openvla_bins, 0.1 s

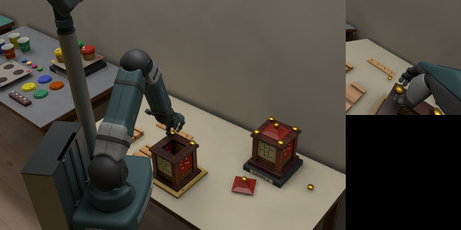R 0 72 1898, -15 67 73, 66 -48 58, 33, tips 15 23 124, 24 71 125, 6 71 125. Base. Camera 1361, -7 -81 -59

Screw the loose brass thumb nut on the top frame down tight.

128 127 128 120 121 109 88 128 128 128 128 128 128 128 128 128 128 128 128
